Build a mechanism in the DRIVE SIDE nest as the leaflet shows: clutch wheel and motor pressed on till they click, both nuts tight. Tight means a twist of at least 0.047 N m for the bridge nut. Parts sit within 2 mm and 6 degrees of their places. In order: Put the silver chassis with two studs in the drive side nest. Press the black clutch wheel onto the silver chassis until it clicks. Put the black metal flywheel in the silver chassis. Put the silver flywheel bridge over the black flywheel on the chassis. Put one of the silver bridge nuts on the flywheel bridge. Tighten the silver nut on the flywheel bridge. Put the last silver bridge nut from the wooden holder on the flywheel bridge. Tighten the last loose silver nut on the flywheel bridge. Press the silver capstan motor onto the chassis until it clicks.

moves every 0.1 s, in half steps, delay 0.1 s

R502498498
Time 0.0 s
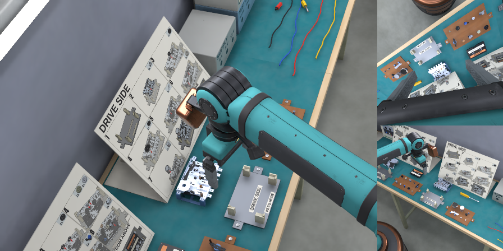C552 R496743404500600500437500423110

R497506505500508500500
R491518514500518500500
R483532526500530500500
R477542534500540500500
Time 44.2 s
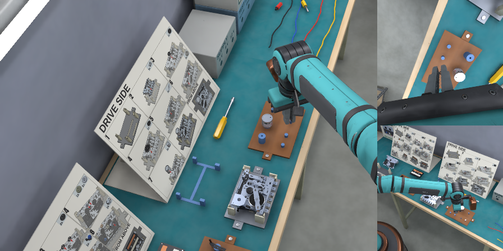C552 R536793470500600500406500467007

R450492364500466500500
R450496364500466502500
R450498364498466502500
R450498364498466500500
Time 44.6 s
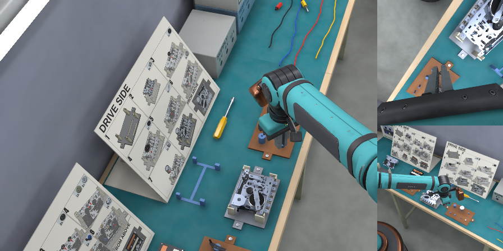C552 R528792448500600501414501449007

R450498362498466500500
R450498362500466500500
R450498364500468500500
R452498371498470500500
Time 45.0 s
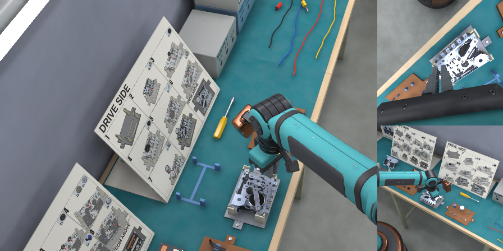C552 R519792423500600501427501431007

R457500385498472502500
R468508415498480502500
R482514447498488502500
R490514474
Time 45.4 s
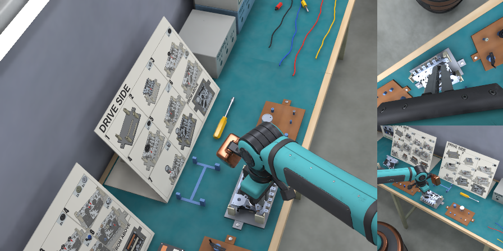C552 R513793409500600501436501423007

R495508489
R499502494
hold
hold
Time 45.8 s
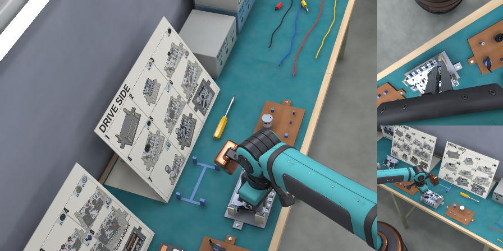C552 R512795407499600500437500422007

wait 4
R502504500
R502508500
R502512500
R500510498
R500506498
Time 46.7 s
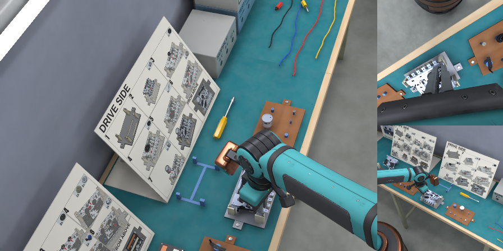C552 R512796407499600500437500422007

hold
R502500498
hold
hold
R499498496500544500500
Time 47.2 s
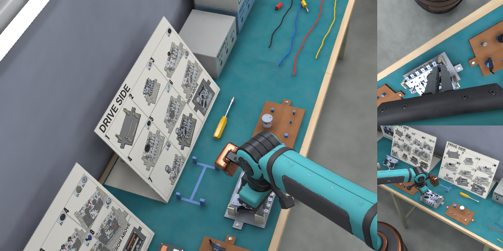C552 R512797407499600500437500422007

R497498495500588500500
R493498495500624498500
R493498495500634498500
R491498498500638500500
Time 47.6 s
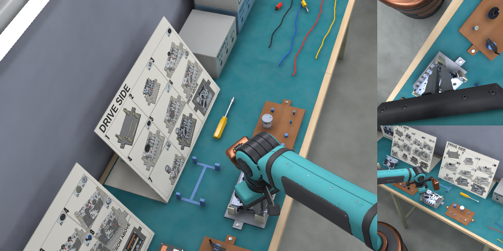C552 R511797406500600500405500469007

R491498498500638500500
R492498500500638500500
R494498501500636500500
R495498503500612500500
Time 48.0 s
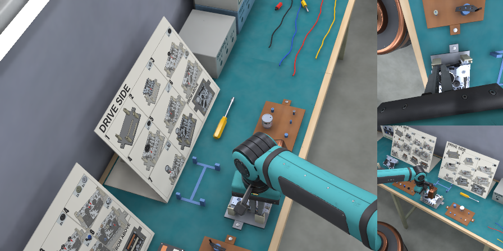C552 R510797406500600500407500536007

R498498500500570498500
R500498500500510498505
R503498497500446500500
R507498494500398500500
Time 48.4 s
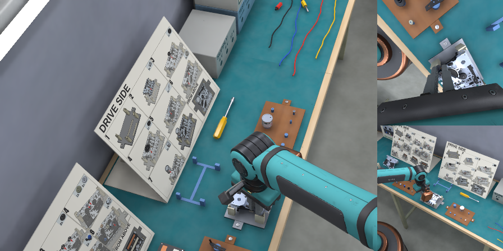C552 R509797407500600500424500566012

R509498496500372500500
R509498496500362500500
R510498498500362502500
R510498500500362502500
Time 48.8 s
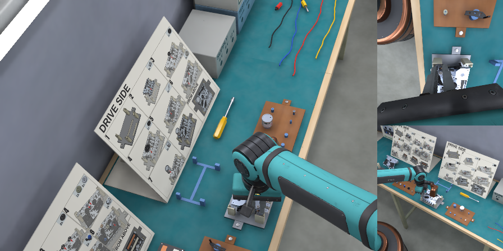C552 R510797406500600500400500501012

R511498502500364502500
R509498502500372500500
R505498503500408500500
R502498500500456500495
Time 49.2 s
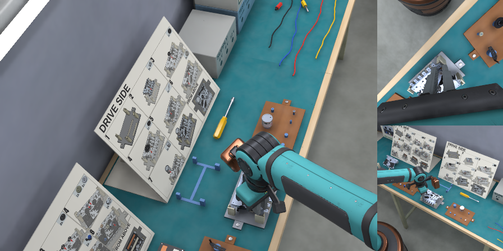C552 R512797407500600500426500432012

R500498498500524500500
R497498495500580500500
R495498495500618500500
R493498495500634500497
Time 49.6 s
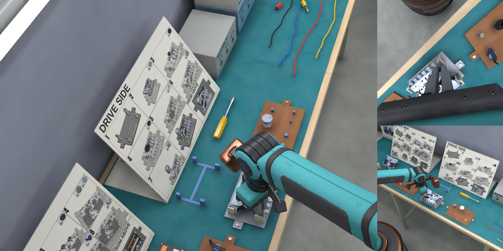C552 R512797406500600500418500443008

R493498495500638500500
R491498498500640500500
R492498500500638500500
R492498502500636500500
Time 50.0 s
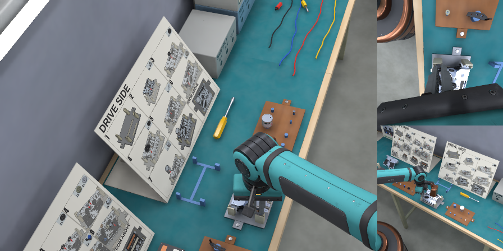C552 R510797406500600500402500518007

R494498501500612500500
R498498500500570500500
R500498498500510500505
R503498497500444500500
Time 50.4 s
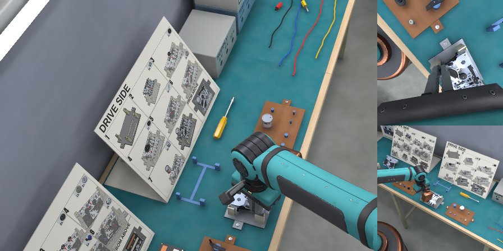C552 R509797407500600500427500568009

R507498496500398500500
R509498496500372500500
R509498496500364500500
R510498498500362500500
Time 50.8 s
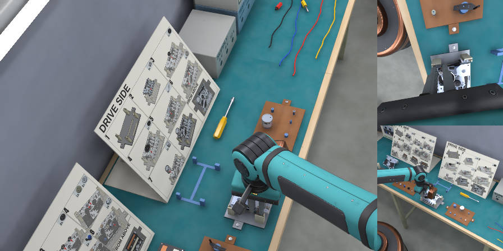C552 R510797406500600500402500521012

R510498500500362502500
R511498502500362502500
R509496502500372502500
R507496503500408500500
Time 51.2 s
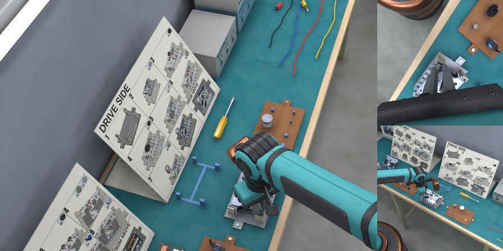C552 R512797406500600500416500446012

R502496500500456500494
R500498498500524500500
R497498495500582500500
R495498495500618500500
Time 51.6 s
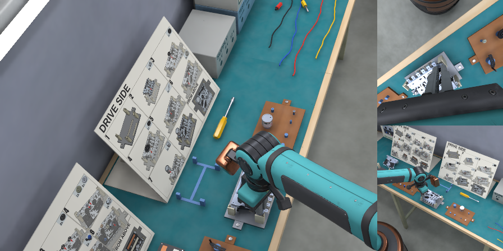C552 R512797407500600500428500430007

R493498495502634500500
R491498496502638500500
R491498498500640500500
R492498500500640500500
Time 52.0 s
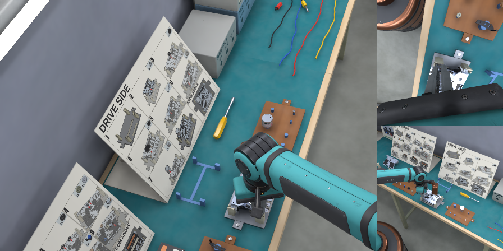C552 R511797406500600500400500498007

R492498502500640500500
R494498501500612500500
R498498500500570500500
R500498500
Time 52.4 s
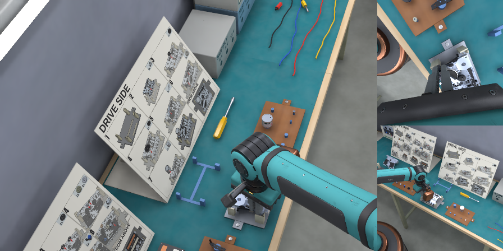C552 R509797406500600500424500565007

hold
hold
hold
R503498497500454500505
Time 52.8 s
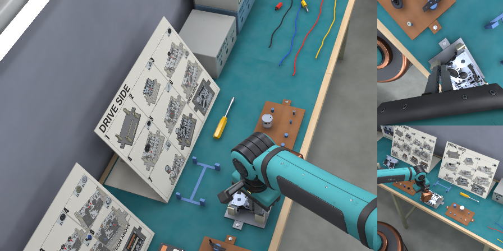C552 R509797407500600500429500571007

R505498497500410500500
R509498496500376500500
R509498496500366500500
R509498496500362500500
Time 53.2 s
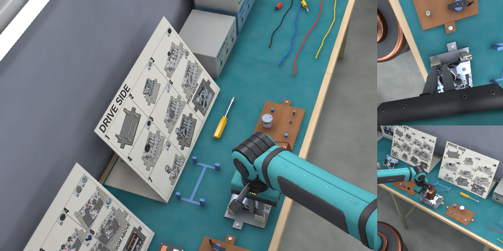C552 R510797406500600500405500530012

R510498498500362500500
R510498500500362502500
R509498502500364502500
R507498503500388502500
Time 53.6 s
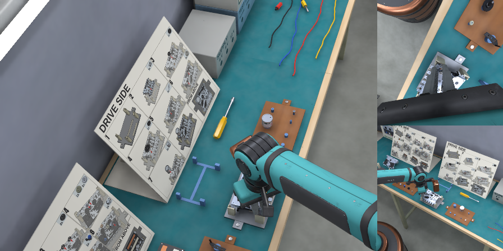C552 R511797406500600500411500454012

R504498501500428500500
R502498500500490500495
R499498496500556500500
R495498495500604500500
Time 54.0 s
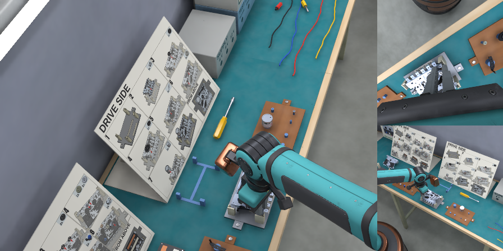C552 R512797407500600500432500426008

R493496495500628500500
R493496495500636500500
R493496497500638500497
R491498498502640500500
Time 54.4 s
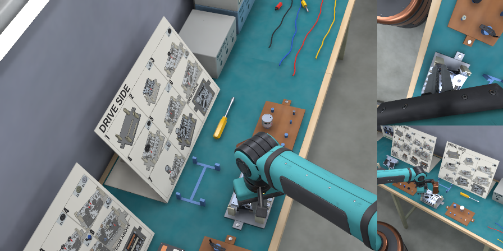C552 R511797406500600500401500488007

R492498502500638498500
R492498502500628498500
R497498503500592500500
R498498500500544500505
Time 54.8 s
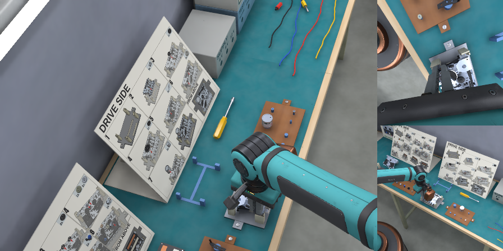C552 R509797406500600500420500560007

R503498497500476500500
R505498495500418500500
R509498496500382500500
R509498496500366500500
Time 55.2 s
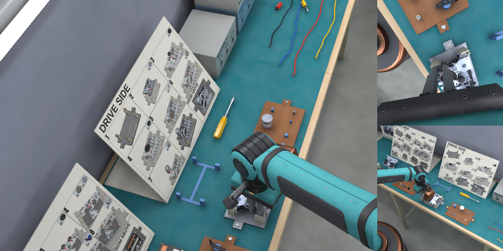C552 R510797406500600500412500548012

R510498498500362500500
R510498498500360500500
R510498500500362502500
R509496502500364502500
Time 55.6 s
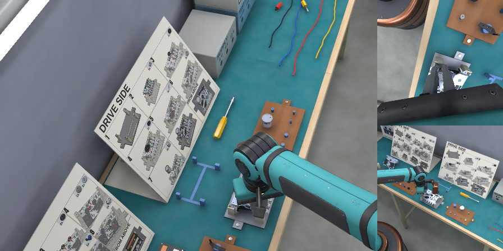C552 R511798406501600500404500472012

R507496503500390502500
R504496501500430502500
R502498500500490500494
R499498496500554500500
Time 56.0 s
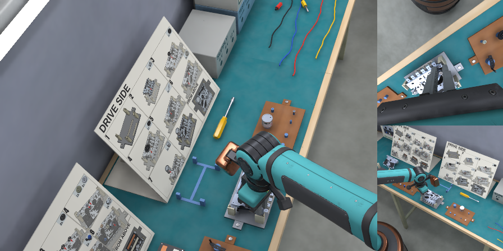C552 R512797407500600500435500424012

R495498495500602500500
R493498495500628500500
R493498495500638500500
R491498498500640500500
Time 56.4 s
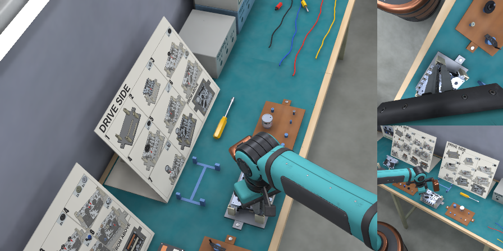C552 R511797406500600500405500468007

R492498500500638500500
R492498502500636498500
R494498501500628498500
R496498501500592498500
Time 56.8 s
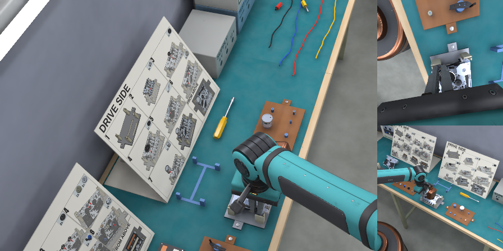C552 R510797406500600500415500553007

R498498500500544500505
R502498498500476500500
R505498497500418500500
R509498494500382500500
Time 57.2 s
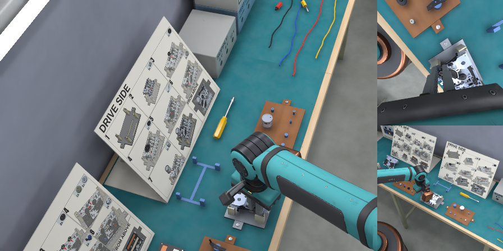C552 R509797407500600500421500561012

R509498496500366500500
R510498498500362500500
R510498500500360502500
R511498502500360502500
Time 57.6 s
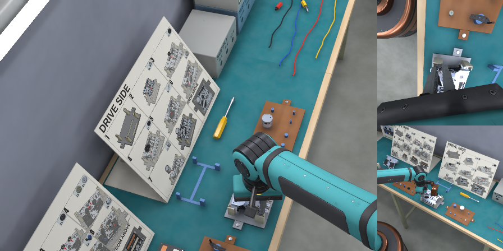C552 R511797406500600500402500481012

R511498502500360502500
R507498503500388502500
R504498501500430500500
hold
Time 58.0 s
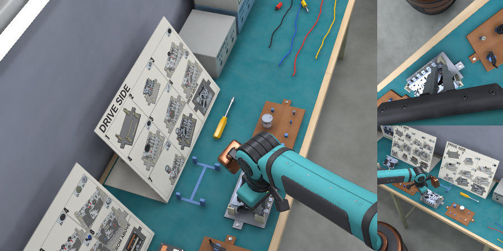C552 R512797407500600500434500425012

hold
hold
hold
R499498496500544500495
